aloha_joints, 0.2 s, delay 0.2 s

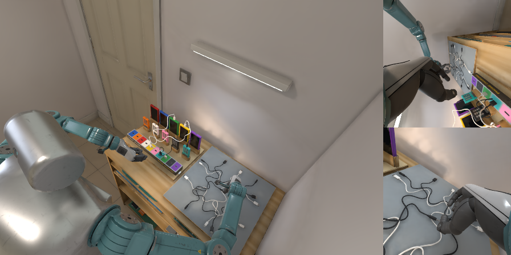R joints 41 61 -38 77 69 -45 20, 563 -455 878, 5 25 -97, 98 -19 0, 15, tips 17 25 106, 17 68 107, 6 43 74. L joints 74 38 -80 130 43 -44 -30, 427 -21 1023, 74 -29 -61, 36 93 0, 16, tips 15 -25 124, 15 -68 125, 6 -44 74. Torso joints 320. Base. Camera -29 -446 1843, 65 26 -71, 46 -88 9
[1.289, 0.669, -1.395, 2.269, 0.748, -0.766, -0.515, 0.17, 0.015, -0.025, 0.124, 0.015, -0.068, 0.125, 0.006, -0.044, 0.074, 0.712, 1.070, -0.662, 1.344, 1.209, -0.787, 0.349, 0.16, 0.017, 0.025, 0.106, 0.017, 0.068, 0.107, 0.006, 0.043, 0.074, 0.320, 0.000, 0.000, 0.000]

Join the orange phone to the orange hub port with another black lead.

[1.293, 0.670, -1.398, 2.267, 0.757, -0.759, -0.524, 0.17, 0.015, -0.025, 0.124, 0.015, -0.068, 0.125, 0.006, -0.044, 0.074, 0.682, 0.998, -0.670, 1.211, 1.233, -0.708, 0.249, 0.16, 0.017, 0.025, 0.106, 0.017, 0.067, 0.107, 0.006, 0.043, 0.074, 0.320, 0.000, 0.000, 0.000]
